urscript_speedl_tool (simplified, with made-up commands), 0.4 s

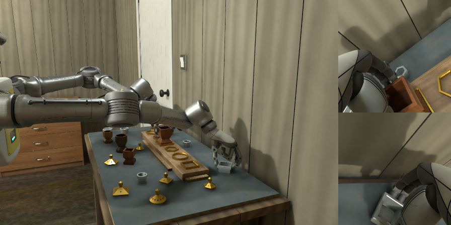R 216 426 1009, 0 100 0, 93 0 -36, 49, tips 13 17 134, 26 81 135, 7 82 135, -11 47 61. L -24 358 1274, 0 100 0, -94 0 -33, 55, tips 12 -11 134, 26 -82 136, 7 -82 135, -11 -46 60. Base. Camera 1295, 0 21 98, 100 1 0

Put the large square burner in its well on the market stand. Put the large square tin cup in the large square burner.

right: speedl(in_tool([0.010, -0.020, -0.062, 0.00, 0.00, 0.00]), a=5)
right: rq_move(171)
right: set_thumb([0.000, 0.000, 0.000])
right: set_index([0.000, 0.000, 0.000])
right: set_middle([0.000, 0.000, 0.000])
right: set_ring([0.000, 0.000, 0.000])
left: speedl(in_tool([0.000, -0.001, -0.010, 0.00, 0.00, 0.00]), a=5)
left: rq_move(113)
left: set_thumb([-0.003, 0.010, 0.000])
left: set_index([0.000, -0.008, 0.000])
left: set_middle([0.000, -0.008, 0.000])
left: set_ring([0.000, 0.000, 0.000])
set_base([0.000, 0.000, 0.000])
